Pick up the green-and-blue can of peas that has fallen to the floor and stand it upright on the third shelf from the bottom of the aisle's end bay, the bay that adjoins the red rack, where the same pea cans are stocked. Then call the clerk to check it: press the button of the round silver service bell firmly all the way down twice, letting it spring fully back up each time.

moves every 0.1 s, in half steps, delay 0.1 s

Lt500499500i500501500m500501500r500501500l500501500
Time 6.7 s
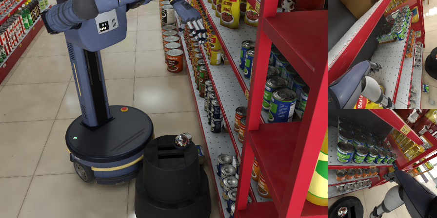C535 R518627549500600500574500433096t515488623i521606624m504606625r487607622l472604602e425590533 L551622675500600500426500567096t515512623i521394624m504394625r487393622l472396602e502627741

L491508487496506502500t500496501i500505501m500505500r500505500l500503502
L479522468490516505500i500506501
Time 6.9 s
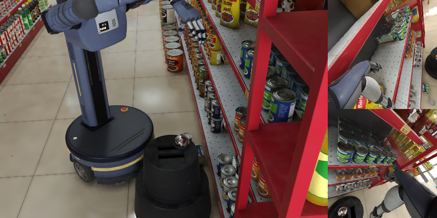C535 R518627549500600500574500433096t515488623i521606624m504606625r487607622l472604602e425590533 L551622675500600500426500568096t515511623i521395625m504394625r487394622l472397603e502627741

L472532450484524505500t500496501m500505500r500505500
L467538441481528508500t500493501i500503500m500500501l500502501
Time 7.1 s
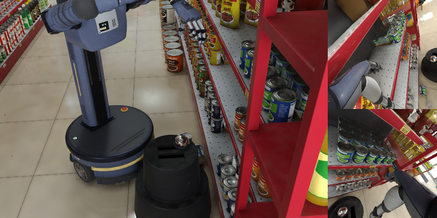C535 R518627549500600500574500433096t515488623i521606624m504606625r487607622l472604602e425590533 L548625670497600495432502573095t515509624i521400625m504398625r487398622l472398604e501628742

L464542435479530508500t500489502i500504501m500501500
L462544435479530508500t499500500i500499500m500501500
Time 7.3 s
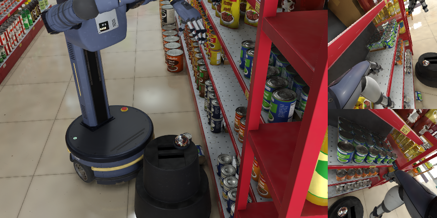C535 R518627549500600500574500433096t515488623i521606624m504606625r487607622l472604602e425590533 L545628665495599490438504578091t515506624i521401625m504399625r488399622l472399604e500630742

L462544435479530510500t500503500
L462544435479530510500t500505499
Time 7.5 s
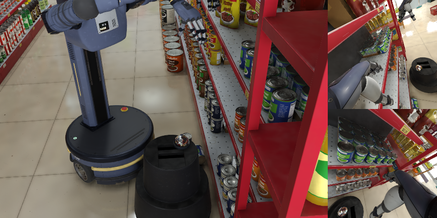C535 R518627549500600500574500433096t515488623i521606624m504606625r487607622l472604602e425590533 L540634656489598482450510586087t515503625i521402626m504400625r488400622l472400604e499632743

L462546433477530510500
L464548431475526510500
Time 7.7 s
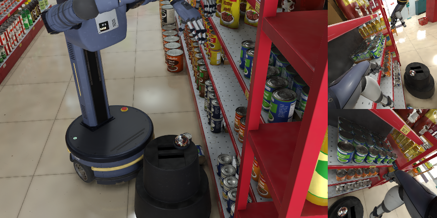C535 R518627549500600500574500433096t515488623i521606624m504606625r487607622l472604602e425590533 L536639648483596476459515590090t515505625i521400625m504400625r488400622l472400604e499632743

L466552431471520513500e503516494
L468556432469512515500
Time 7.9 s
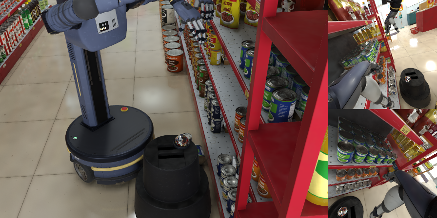C535 R518627549500600500574500433096t515488623i521606624m504606625r487607622l472604602e425590533 L531644640476592469467522592091t515506624i521400625m504400625r488400622l472400604e499632742

L477556440467502515500
L484554449467492517500
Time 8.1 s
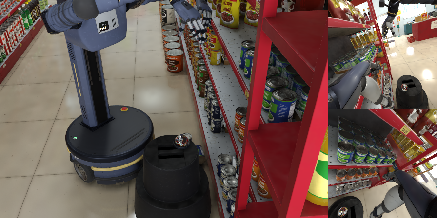C535 R518627549500600500574500433096t515488623i521606624m504606625r487607622l472604602e425590533 L528650633470586460469531590091t515506624i521400625m504400625r488400622l472400604e500634742

L488552459471484519500
L493556466475478518500
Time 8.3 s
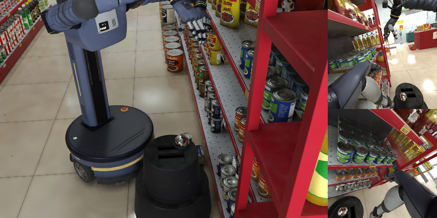C535 R518627549500600500574500433096t515488623i521606624m504606625r487607622l472604602e425590533 L526656627466579449463539584091t515506624i521400625m504400625r488400622l472400604e499636742

L500562474479474518500e486520505
L507570483483470515500e486522503
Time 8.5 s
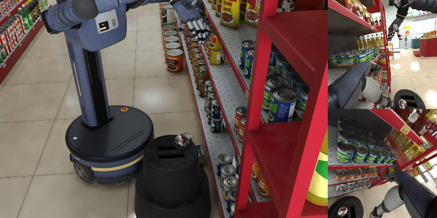C535 R518627549500600500574500433096t515488623i521606624m504606625r487607622l472604602e425590533 L526662623465571439453543577091t515506624i521400625m504400625r488400622l472400604e498638742

L509576493491466515500
L514578501497464514500
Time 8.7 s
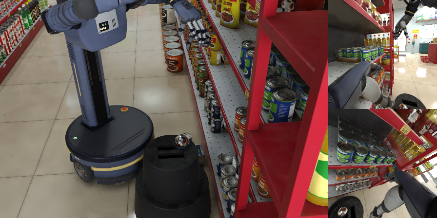C535 R518627549500600500574500433096t515488623i521606624m504606625r487607622l472604602e425590533 L527670621469566431442544569091t515506624i521400625m504400625r488400622l472400604e496640743

L517580509503466512500
L517582517509466511500
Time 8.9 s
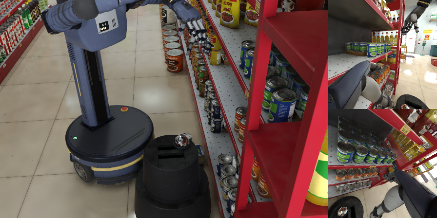C535 R518627549500600500574500433096t515488623i521606624m504606625r487607622l472604602e425590533 L529678622475564427431540560091t515506624i521400625m504400625r488400622l472400604e495642743

L514586521511466511500e531462489
L512588521513466509500e536474481
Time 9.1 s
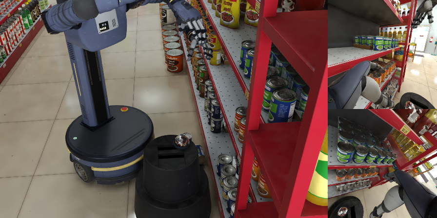C535 R518627549500600500574500433096t515488623i521606624m504606625r487607622l472604602e425590533 L531687624481566427422535552091t515506624i521400625m504400625r488400622l472400604e497639743

L508588527517466509500e534486477
L507590536521468508500
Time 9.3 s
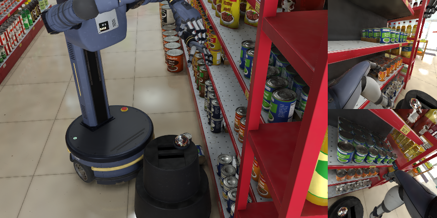C535 R518627549500600500574500433096t515488623i521606624m504606625r487607622l472604602e425590533 L532697626488569428414530543091t515506624i521400625m504400625r488400622l472400604e500637741

L501592540523470508500
L495594541525472508500
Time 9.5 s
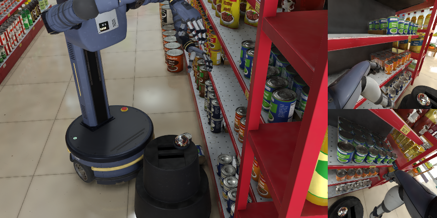C535 R518627549500600500574500433096t515488623i521606624m504606625r487607622l472604602e425590533 L533705629493572431410525536091t515506624i521400625m504400625r488400622l472400604e503637739

L490594543525474506500
L490594545527474506500
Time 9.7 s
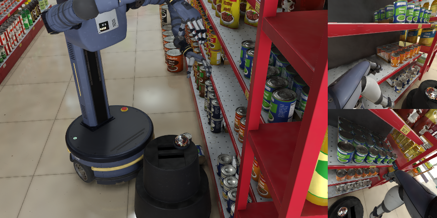C535 R518627549500600500574500433096t515488623i521606624m504606625r487607622l472604602e425590533 L533718635499580439405518526091t515506624i521400625m504400625r488400622l472400604e502641738

L488590543529474506500
L484588544528476504500
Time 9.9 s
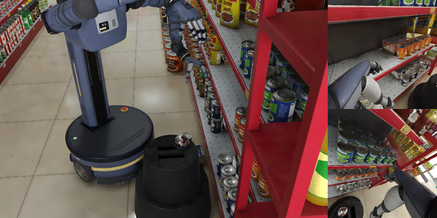C535 R518627549500600500574500433096t515488623i521606624m504606625r487607622l472604602e425590533 L532729641503585448403514518091t515506624i521400625m504400625r488400622l472400604e500647738

L480586544530478501500
L478584544532478501500e463566485
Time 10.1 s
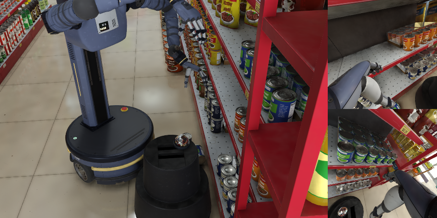C535 R518627549500600500574500433096t515488623i521606624m504606625r487607622l472604602e425590533 L530739646506591458401511510091t515506624i521400625m504400625r488400622l472400604e497654737

L477580540532478499500e450572484
L475578538532480497500e450572478
